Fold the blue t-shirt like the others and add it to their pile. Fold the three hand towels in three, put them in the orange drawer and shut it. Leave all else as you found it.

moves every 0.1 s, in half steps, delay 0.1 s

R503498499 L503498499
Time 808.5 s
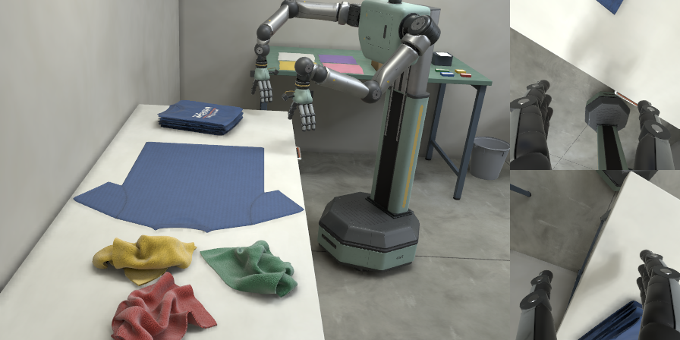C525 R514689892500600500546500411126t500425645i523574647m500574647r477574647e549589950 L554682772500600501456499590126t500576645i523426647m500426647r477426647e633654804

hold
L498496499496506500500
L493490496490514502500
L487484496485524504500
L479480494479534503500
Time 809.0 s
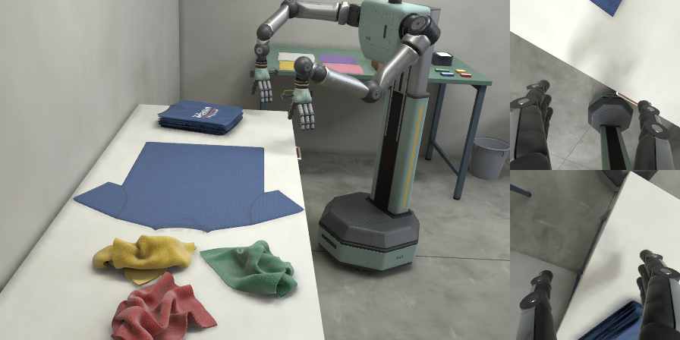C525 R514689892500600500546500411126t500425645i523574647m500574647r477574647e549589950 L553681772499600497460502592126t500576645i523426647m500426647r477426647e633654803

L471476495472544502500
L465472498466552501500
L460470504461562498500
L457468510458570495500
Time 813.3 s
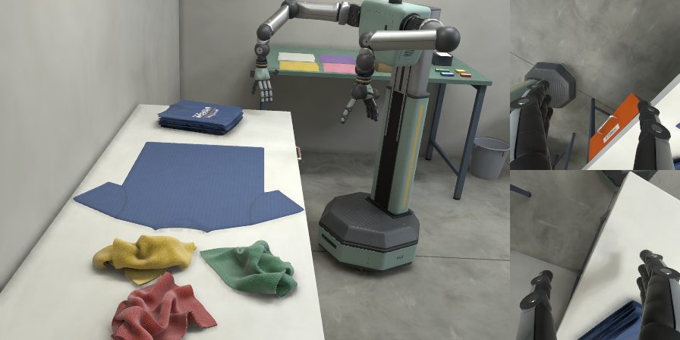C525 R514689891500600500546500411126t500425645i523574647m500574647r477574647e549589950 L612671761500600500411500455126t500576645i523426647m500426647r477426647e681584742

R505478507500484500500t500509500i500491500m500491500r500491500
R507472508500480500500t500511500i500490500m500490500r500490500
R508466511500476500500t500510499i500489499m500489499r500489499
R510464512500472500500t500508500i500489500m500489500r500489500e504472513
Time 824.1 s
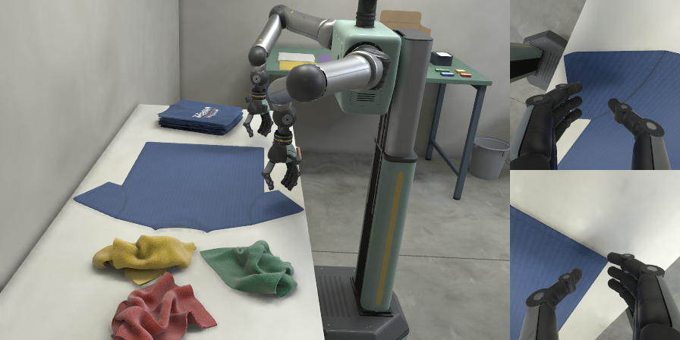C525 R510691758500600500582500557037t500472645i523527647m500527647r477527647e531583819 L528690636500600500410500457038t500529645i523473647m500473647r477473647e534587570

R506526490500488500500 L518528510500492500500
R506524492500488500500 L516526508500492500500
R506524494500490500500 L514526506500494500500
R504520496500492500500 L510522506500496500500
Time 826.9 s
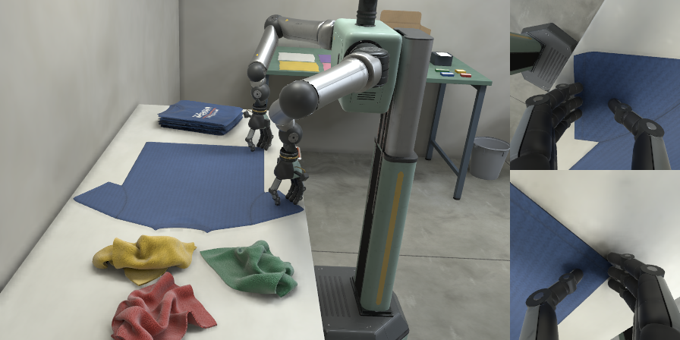C525 R511704755500600499572501569037t500473644i523527647m500527646r477527647e526592815 L534705639500600500414500449038t500529645i523474646m500473646r477473646e531599573

Rt500497501m500500501
Lt500499500i500499500
Rt500499501i500498500m500499501r500498500 Lt500498500i500501500m500501500r500501500
R502506500t500503501i500495500m500496501r500495500 L500504498t500495500i500504500m500505500r500505500
R500506498 L498504496t500495500
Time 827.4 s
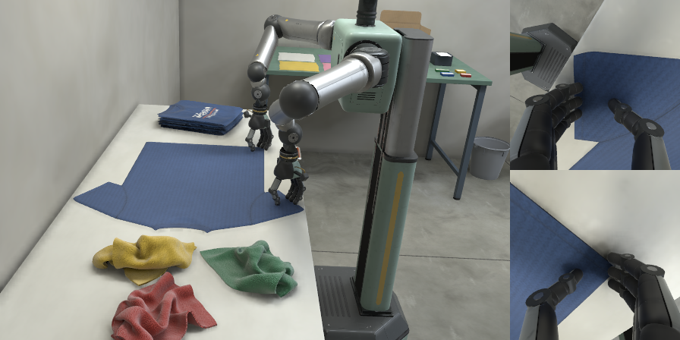C525 R511704755499600500572501569037t500472644i523527647m500527646r477527647e526592815 L534705639500600500414500449038t500529645i523474646m500473646r477473646e531599573

R498506496t500504500i500495500m500495500r500495500 L496504496t500495500i500504500
R498508496t500504500i500495500m500495500r500495500 L496504496t500495500i500504500m500504500r500504500
Rt500504500i500495500m500495500r500495500 L496504496t500495500i500504501m500504501r500504501
R500506498t500503501i500495500m500495500r500495500 Lt500495500r500504501
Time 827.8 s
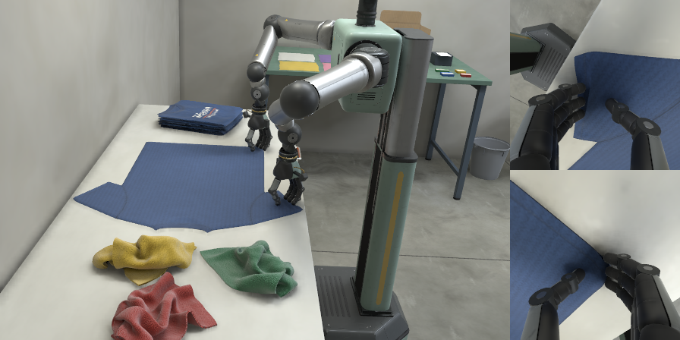C525 R510704754499600500572501569027t500477644i523520647m500522646r477520647e525592814 L533705639500600500414500449027t500524645i523479646m500479646r477479646e532599573

R500506498t500503501i500495500m500496500r500495500 L498504496t500495500i500504500m500504500r500504500
R500506498t500503500i500495500m500496500r500495500 L496504496t500495500i500505500m500505500r500505500
R500506498t500504501i500495500m500496501r500495500 L496504496t500495500i500505500m500505500r500505500
R500506498i500495500m500496501r500495500 L496504496t500495500m500505500r500505500
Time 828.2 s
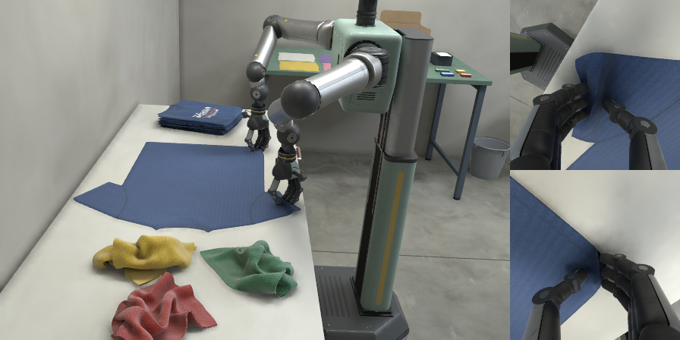C525 R510704753499600500572501569019t500481644i523515647m500517646r477515647e524592814 L532705638500600500414500449019t500519645i523482646m500483646r477483647e532599572

R500504498t500503501i500495500m500496501r500495500 L496504496t500495500i500504500m500505500r500505500
R500506498t500504500i500495500m500495500r500495500 Lt500495500i500504500m500504500r500505500
R500506496t500504500i500495500m500495500r500495500 L498504498t500495500i500504500m500504500r500505500
R500506498t500504500i500495500m500495500r500495500 L498504496t500495500i500504500m500504500r500505500
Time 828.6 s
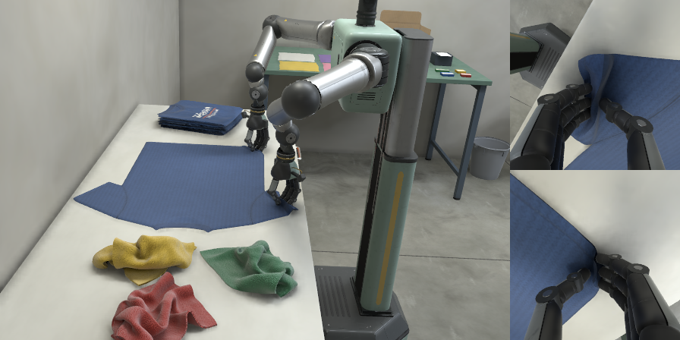C525 R509704753499600500572501569010t500484645i523510647m500512647r477510647e524592813 L531705638500600500414500449008t500514645i523487646m500488646r477489646e533598572

Rt500504501i500495500m500496501r500495500 Lt500495500i500504500m500504500r500504500
Ri500495500m500496501r500495500 Lt500495500m500504500r500504500
Rt500503501i500494500m500496501r500494500 L502504500t500499500i500504501m500505500r500505500
Rm500495500 Lt500500499
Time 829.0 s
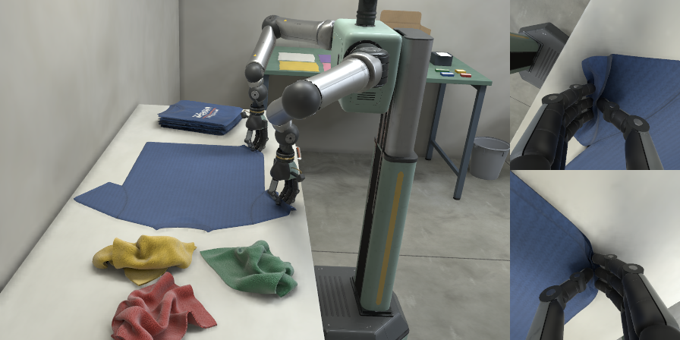C525 R509704752499600500572501569001t500489645i523504647m500507647r477504647e523592812 L530705637500600500414500449002t500511645i523492646m500491647r477494647e533598572

Rt500499500m500494500 Lt500500499i500504500m500501499r500505500
Rt500506497i500496498m500495498r500497498 Li500505500r500504500
Rt500517492i500492496m500490495r500492496 Li500505500
Rt500526486i500487493m500486493r500487493 Lt500494498i500502499m500504499r500502499
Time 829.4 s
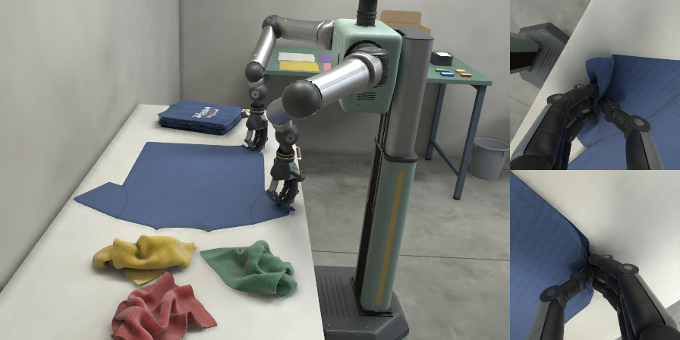C525 R509704752499600500572500569000t500488645i523500646m500505647r477500646e523592812 L531705637500600500414500449003t500512645i523497647m500492646r477498647e533598572

R502506500t500528484i500488493m500484492r500488493 Lt500484493i500505497m500509497r500507496
Ri500492495r500491495 Lt500476487i500510494m500514494r500512493
Lt500474485i500511494m500515493r500513493
Ri500499500r500498499 Li500508496r500510495
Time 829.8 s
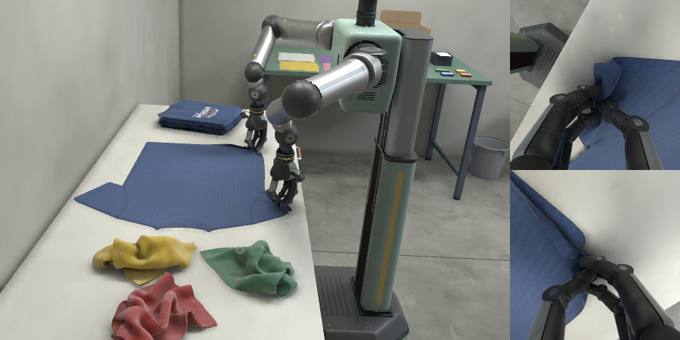C525 R508704752500600500572500569000t500492644i523488640m500508647r477489640e523592812 L530705637500600500414500449001t500509644i523503643m500491646r477504644e533598572

hold
Li500501499r500505497
Lm500518493
L502502500
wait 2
R502498502500504500500 L500494500498502500500
R500492502500508500500 L496484500498504500500
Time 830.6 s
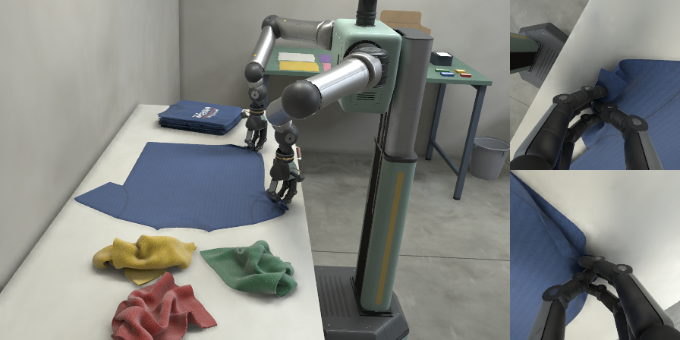C525 R508704752500600500572500569000t500492644i523488640m500509647r477488640e523592812 L530705637500600500414500449000t500508644i523508640m500490646r477507642e533598572

R496482502500512500500t500523486 L490472500500506500500t500479487
R494472502500514500500 L486462500500508500500i500501500
R492468500500518500500t500519488 L480454498500512500500
R490468500500522500500 L476450498500514500500
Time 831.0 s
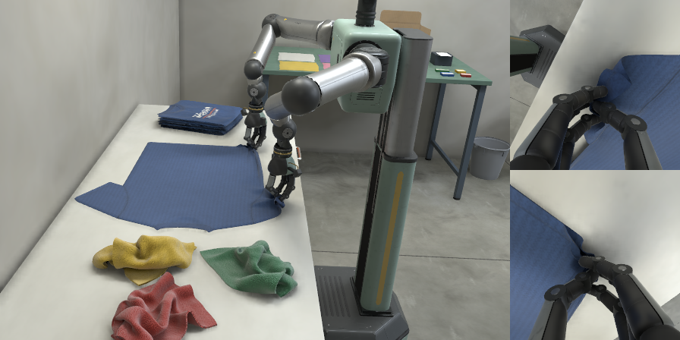C525 R507700752500600500578500562000t500497642i523488640m500511648r477488640e524589813 L527698637500600500411500454000t500505642i523508640m500488648r477508642e533593571

R486470502500522500500 L470450498500514500500e500462502
R484472502500522500500e500484498 L468450500500514500500
R484476502500524500500e498482496 L466450500500514500500m500521492
R484476500500524500500 L462452500500516500500
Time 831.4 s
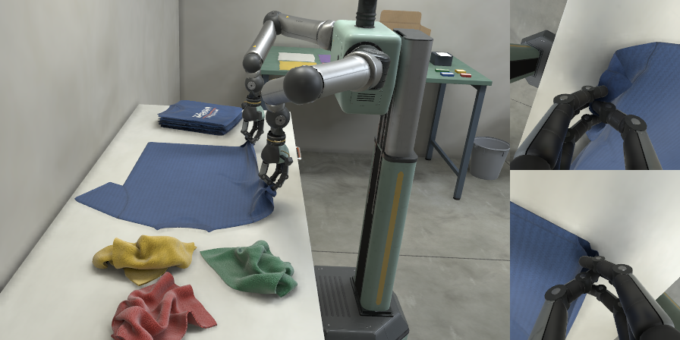C525 R504694753500600500587500550000t500497642i523488640m500511649r477488640e525587814 L521689637500600500407500463000t500504642i523509640m500488648r477508641e533587571

R486480500500524500500 L458456498500516500500
R484482500500522500500 L458458498498516500500e492466510
R482486502500522500500 L454460500498516500500t500483490e488456516
R482488502500522500500 L452466500500516500500e490464516
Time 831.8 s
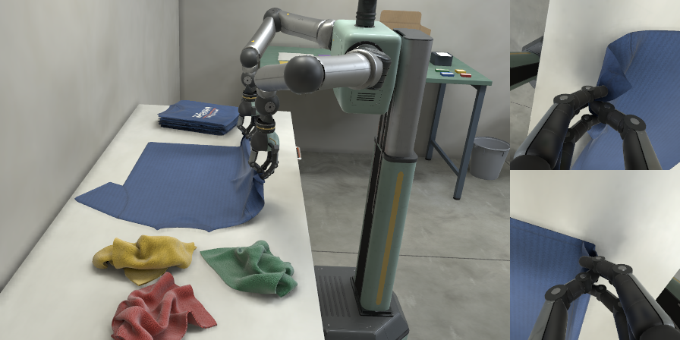C525 R500689753500600500595500532000t500498642i523488640m500511649r477488640e525584813 L511678637500600500403500476000t500502641i523509640m500486649r477508641e532578573

R480488502500524500500 L450470500500518500500r500504498
R480488500500524500500 L450474500500518500500i500501500m500523490
R478490500500522502500 L448476498500518502500
R480492502500522502500 L448478498500518502500
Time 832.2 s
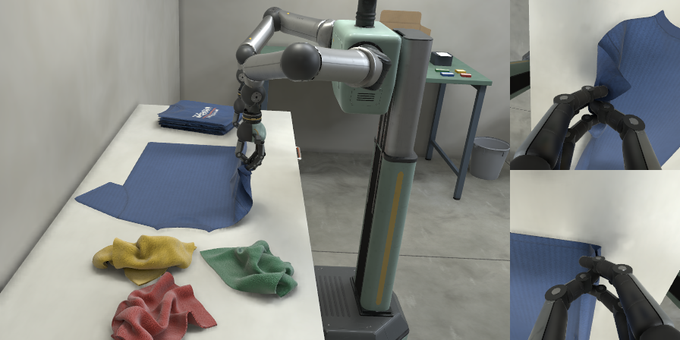C525 R495687753500600499599500514000t500498642i523488640m500511649r477488640e524584813 L500672637500600500401500489000t500501641i523508641m500486649r477509641e530574576

R482494502500520500500 L454482500500516500500
R484496502500516500500 L458488500500512500500
R488498500500512500500 L468492498500510502500i500501499
R492498500500508500500 L480494498500506502500
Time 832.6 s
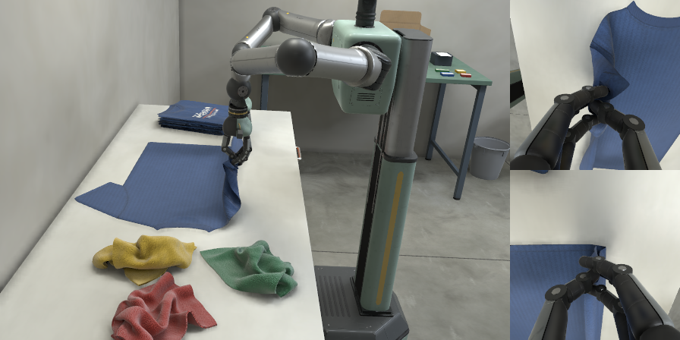C525 R491686753500600499600500502000t500498642i523488640m500511649r477488640e524584812 L490669637500600500400500499000t500501641i523509641m500486649r477509641e528573578

R498498500502504500500 L492496500
L498498500
hold
hold
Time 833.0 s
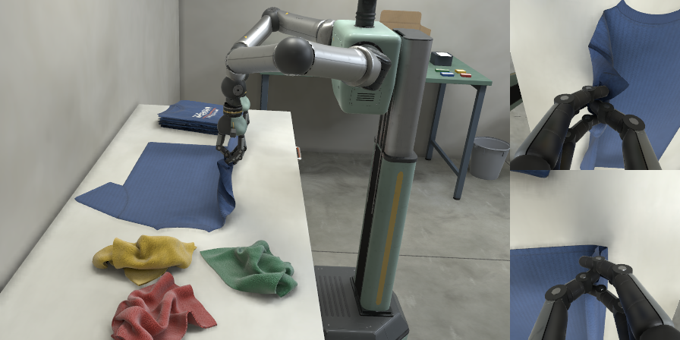C525 R490686753500600500600500498000t500498642i523488640m500511649r477488640e523584811 L487668637500600500400500502000t500501641i523509640m500486649r477509641e527572579

hold
hold
L504498500500502500500
hold
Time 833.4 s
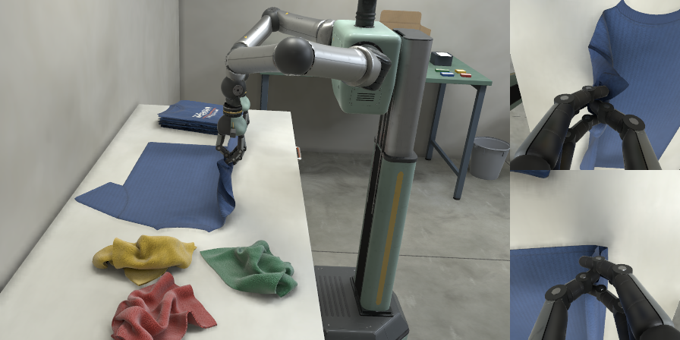C525 R490686753500600500600500498000t500498642i523488640m500511649r477488640e523584811 L487668637500600500400500502000t500501641i523509640m500486649r477509641e527572579

L502498500
hold
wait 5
R498500500500504500500 L496500500500502500500
R494500502500506500500 L486504500500504500500
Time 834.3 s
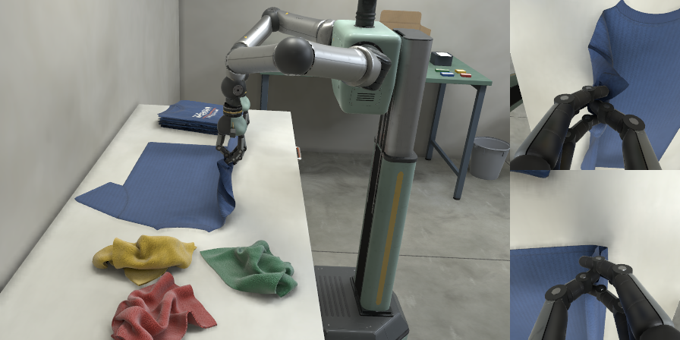C525 R490686753500600500600500497000t500498642i523488640m500511649r477488640e523584811 L487669637500600500400500503000t500501641i523509640m500486649r477509641e527572580

R490502502500510500500 L476508500500508500500e484496518
R486504502500514500500 L468510500500510500500m500524490
R482506502500516500500 L460512498500514500500
R480506502500518500500 L456518498498516500500
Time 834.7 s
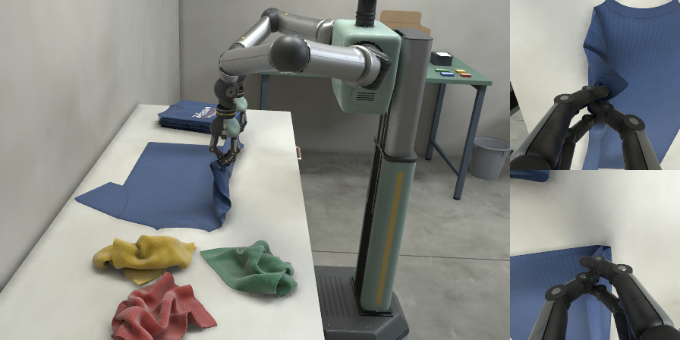C525 R487687754500600500599500489000t500498642i523488640m500511649r477488640e522584810 L481671637500600500400500509000t500501641i523509640m500486649r477509641e525572582

R478506500500520502500 L456520498500516502500
R480508502500522502500m500478490 L456524498500516502500
R482510502500520500500 L458524498500516502500t500484490
R482510502500520500500 L460524500500516502500
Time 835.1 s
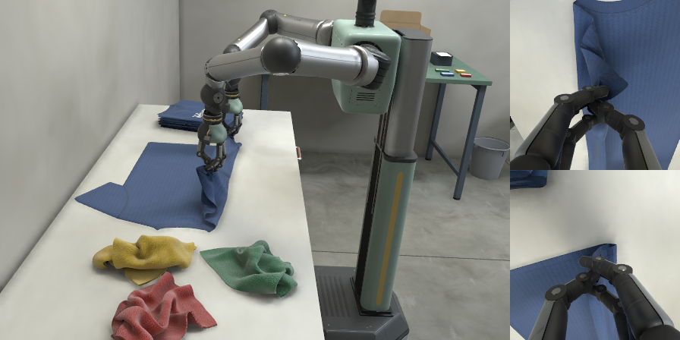C525 R482689754500600500597500474000t500498642i523488640m500511649r477488640e521586809 L471676637500600500402500522000t500501641i523509640m500486649r477510641e520574588

R484512500500520500500 L460528498500516500500
R484514500500520500500 L460532498500516500500i500501500
R484516502500522502500e492508490 L462534498500516502500
R486516502500522502500e492508488 L464534498500516502500e476520536
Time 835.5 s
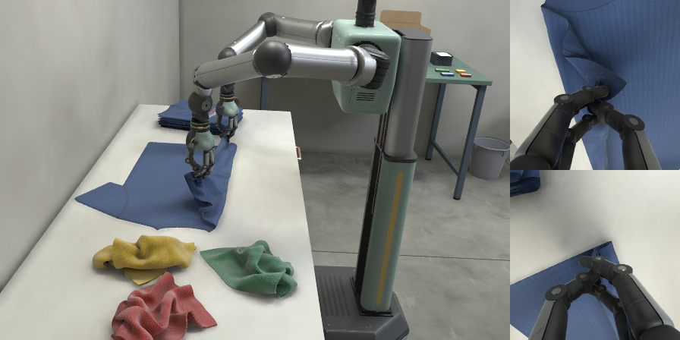C525 R478692754500600500592500460000t500498642i523488640m500511649r477488640e519588807 L461683637501600500406500533000t500501641i523509641m500486649r477510641e515578594

R488516500500520500500 L466536498500514502500r500503499e476518538
R488518500500520500500 L466536498500514502500
R488520500500520500500 L470540498500516500500
R488518500500520502500 L470538498498516502500
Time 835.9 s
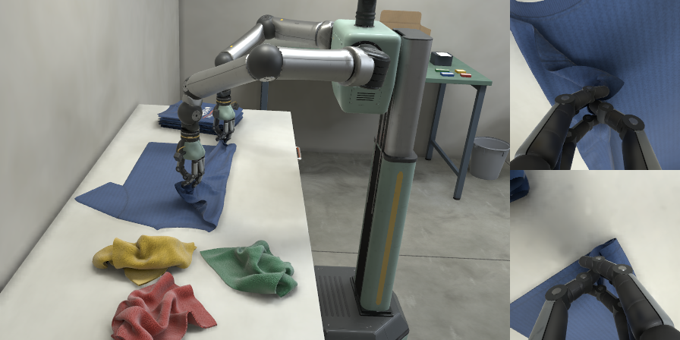C525 R474697755500600500583500444000t500498642i523488640m500511649r477488640e517592804 L453692636500600500411500545000t500500641i523510640m500486649r477510641e510583603

R492516500500518502500 L476534500500514502500e484534530
R494514500500514500500 L480528498500512502500e490540522
R494510500500510500500m500477490 L488524498500510500500
R500510500500508500500 L494518498500506500500
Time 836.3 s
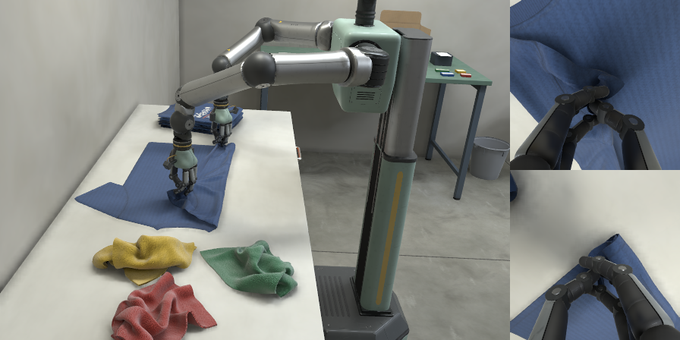C525 R472701755500600500577500436000t500499641i523488640m500511649r477488640e516595803 L448700636501600500416500554000t500500641i523510640m500486649r477511641e507590607

R498500500 L494502500
hold
hold
hold
hold
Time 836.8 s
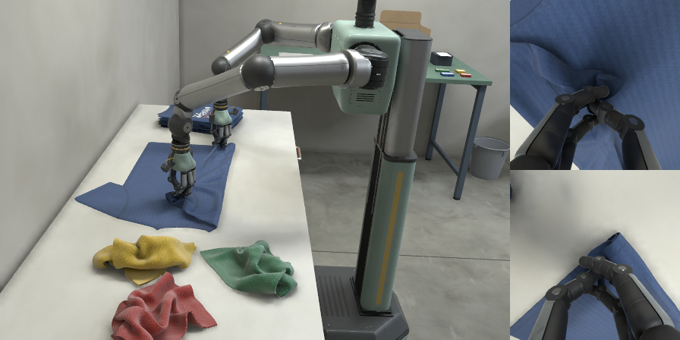C525 R472701754500600500575500434000t500499641i523488640m500512649r477488640e516595803 L447700637500600500416500554000t500500641i523510640m500485649r477511641e507591608

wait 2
R506496500500498500500 L508492500
R508492500500496500500 L516486500500496500500
R510488500500494500500 L526476500500490500500
R514484500500492500500 L534470500500488500500
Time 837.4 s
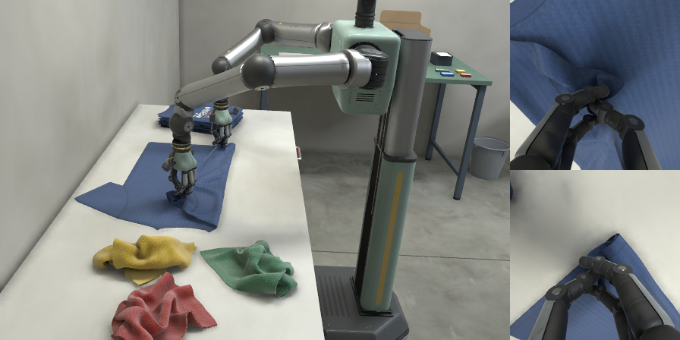C525 R472700755500600500577500436000t500499641i523488640m500512649r477488640e517594803 L449699636500600500415500552000t500500641i523510640m500485649r477511641e508589605

R518482500500490500500 L538464500500486500500
R520480500500488500500 L542462500500484500500
R520482502500488500500 L544462502500484500500
R522482500500490500500 L546464502500484500500
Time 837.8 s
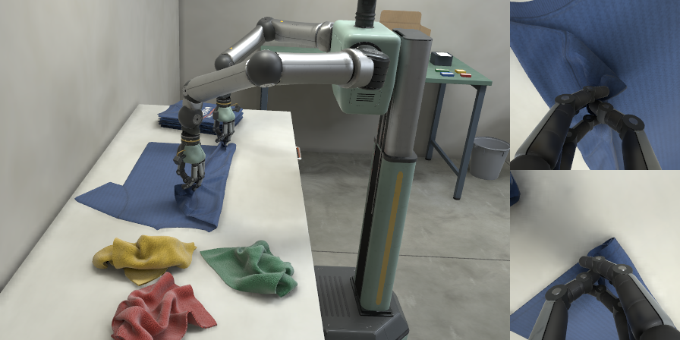C525 R475697754500600500581500441000t500499641i523488640m500512649r477488640e518592805 L456692636499600500410500544000t500500641i523510640m500485649r477511641e511585599

R524482500500490500500 L546464502500484500500
R522482500500488500500e504484506 L548464502500486500500
R524482500500488500500 L550462500500484498500
R528482500500488500500 L552458502502484498500
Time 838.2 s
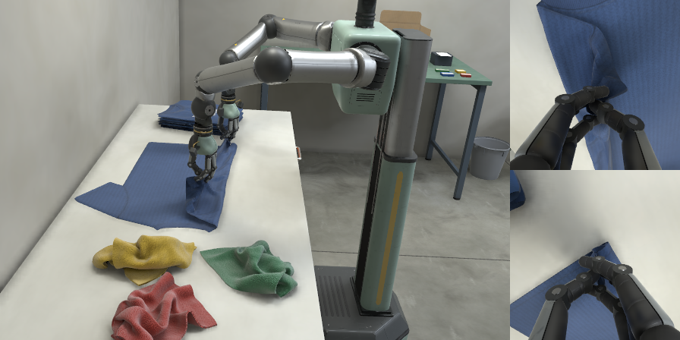C525 R480694755500600500585500448000t500499641i523488640m500512649r477488640e520590808 L466684637499600499406499534000t500500641i523510640m500485649r477511641e516581591

R528480500500486500500 L556460502500484500500
R530482500500486500500 L556462502500484500500
R530488500500488500500 L552474502500484500500e518480484
R530494500500490500500 L550488500500486498500e514478490
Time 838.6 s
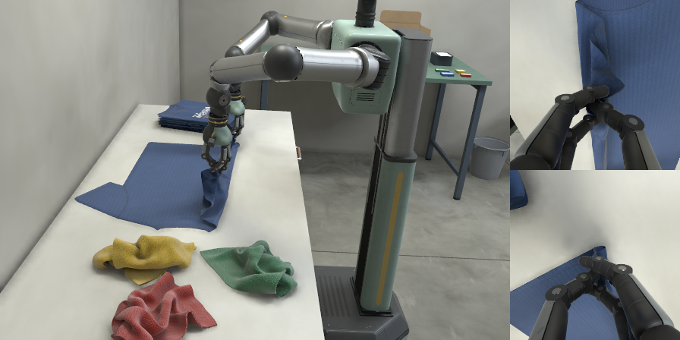C525 R486690754499600500590500457000t500499641i523488640m500512649r477488640e522587811 L477676637499600500402499522000t500500641i523510640m500485649r477511641e522578584

R532502500500492500500 L550500500500490498500e514486488
R532508500 L548510500500492500500
R526512500500498498500 L538516500
R518512500 L524520500500498498500
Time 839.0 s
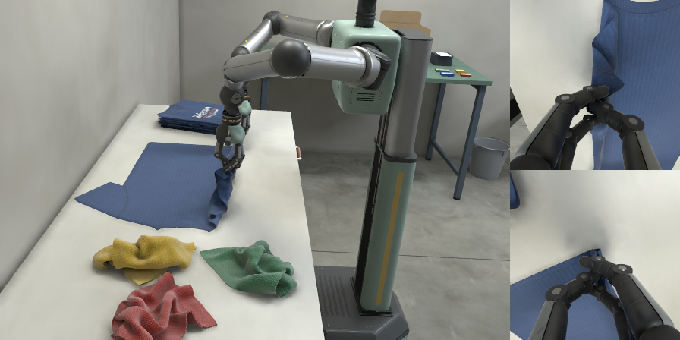C525 R492691754499600500592501462000t500499641i523488640m500512649r477488640e524588813 L487676637499600499401499513000t500500641i523510640m500485649r477511641e526575580

R504510500500504500500 L502520500502506498500
R494508502500508500500 L484518500500512500500
R486506500500512500500 L470518500500516500500
R480506500500512500500 L460518498500516500500
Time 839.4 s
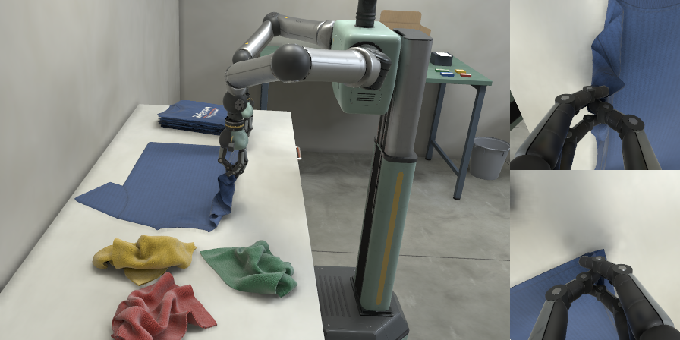C525 R493693754500600500591500459000t500499641i523488640m500512649r477488640e524589813 L487681637500600500402500518000t500500641i523510640m500485649r477511641e524578581

R476506500500512500500 L454520498500516500500
R476506500500512502500 L454522498500516500500
R480506500500512502500 L458522498500514502500
R484508500500512500500 L462522498500514502500
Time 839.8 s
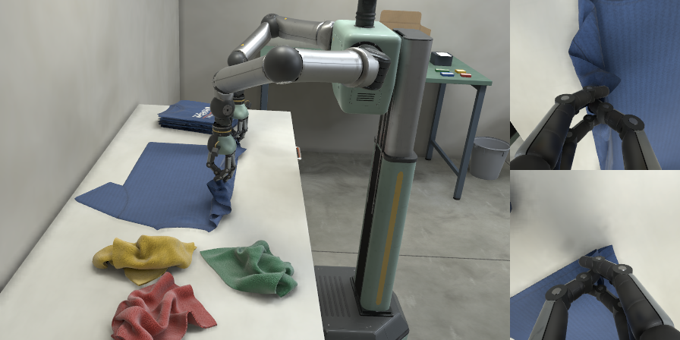C525 R487695754500600500587500450000t500499641i523488640m500512649r477488640e522591811 L477686636501600500405501530000t500500641i523510640m500485649r477511641e520580586

R484510500500514500500 L464526498500516500500
R484512500500514500500 L466528498500516500500
R484512502500512500500 L468530500500516502500
R486514502500512500500 L468532500500514502500
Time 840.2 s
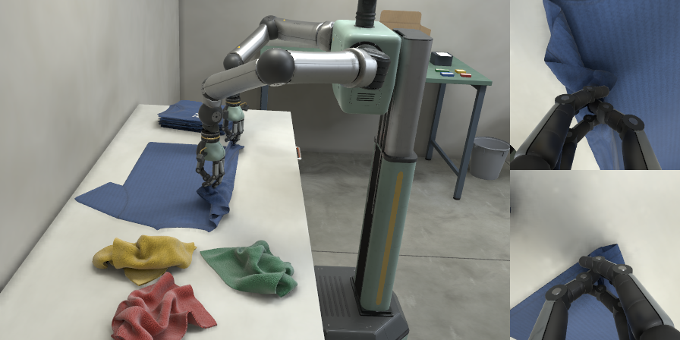C525 R483698754500600500581500442000t500499641i523488640m500512649r477488640e520593809 L469692636501600500409501541000t500500641i523510640m500485649r477511641e515583592

R488514500500512502500 L472532498500514502500
R488512500500510502500 L476528498500512502500
R492508500500508500500 L482522498500510500500
R496506500500506500500 L488516500500508500500
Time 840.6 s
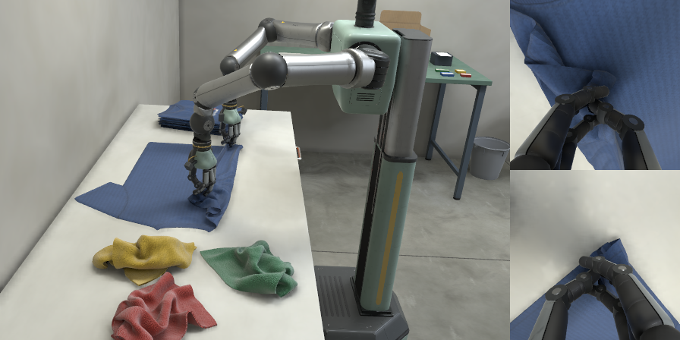C525 R480701755500600500577500436000t500499641i523488640m500512649r477488640e519595807 L463699636500600500413500550000t500500641i523510640m500485649r477511641e512587597

hold
R500500500
L502498500
hold
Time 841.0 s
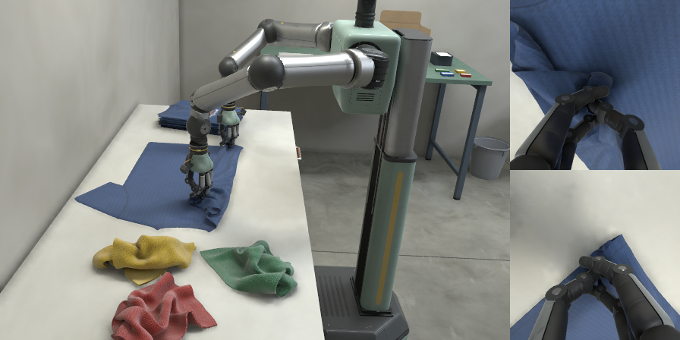C525 R479701755500600500575500434000t500499641i523488640m500512649r477488640e519595807 L461700636500600500415500552000t500500641i523510640m500485649r477511641e512588597

hold
hold
R502498502t500516489m500478490
R500498502t500508494i500508503m500485493r500508503e496492494 L500498502t500494496i500493503m500517493r500493502
R498498504t500491501i500520505m500500497r500521506e496494494 L498498502t500511502i500483505m500503496r500480505
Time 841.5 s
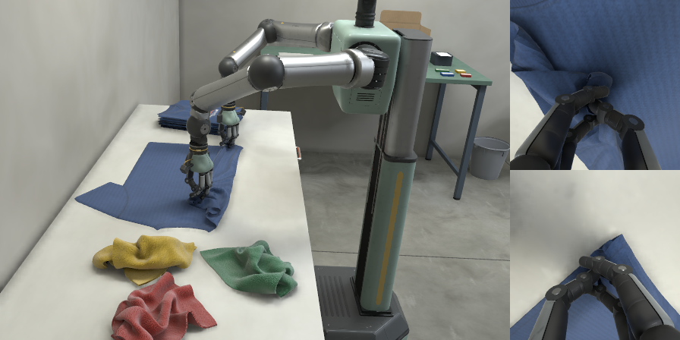C525 R479701755500600500575500434000t500499641i523488640m500512649r477488640e519595807 L461700636500600500415500552000t500500641i523510640m500485649r477511641e512588597

R498498504t500478504i500532506m500510498r500533507 L498498502t500523504i500470506m500493497r500468506
R500500504t500476504i500525504m500512498r500527504 L498500502t500525504i500475504m500491497r500471504
R498498502t500479503i500518502m500513499r500518502 L498498502t500522503i500482502m500489499
R498498502t500490501i500510501m500506499r500509500 L498498502t500510501i500490500m500495500
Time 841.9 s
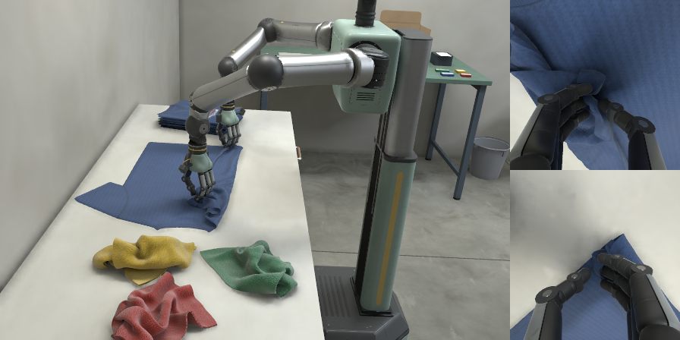C525 R479701756500600500575500434021t500481644i523515646m500520647r477517646e519594807 L460700637500600500415500552021t500519644i523484646m500480646r477482646e511588598

R498498502m500501500 L498498502i500495500
R498498502 L498498502t500499500
R498498502 L498498502t500499500
R500498504 L498498502
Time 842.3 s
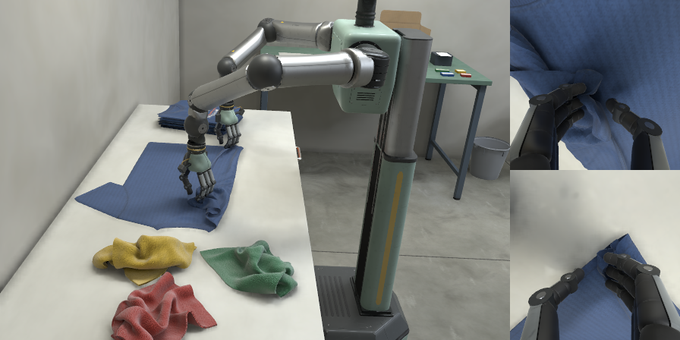C525 R478701756500600500575500434032t500475645i523522647m500524647r477522646e519594807 L459700637500600500415500552031t500525645i523478646m500477646r477477647e511588599

R500498504m500498500 L498498502
R498498504 L498498502
L500498502
L500498502
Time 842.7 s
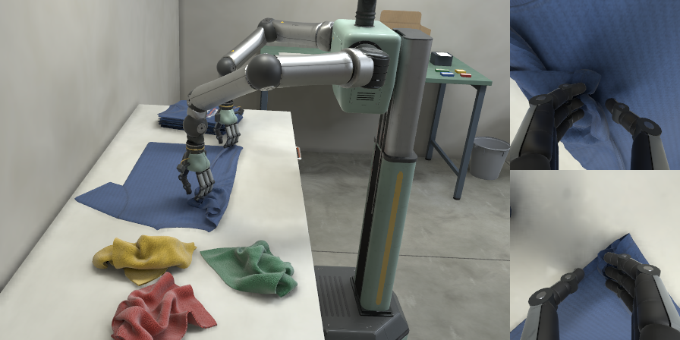C525 R477701757500600500575500434031t500475645i523522647m500523647r477523646e519594807 L458700638500600500415500552031t500525645i523478646m500477646r477477647e510588600

hold
Rm500501500
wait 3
Rm500499500
R500500502 L500498500500498500500
R496500502500496500500 L498500500500496500500
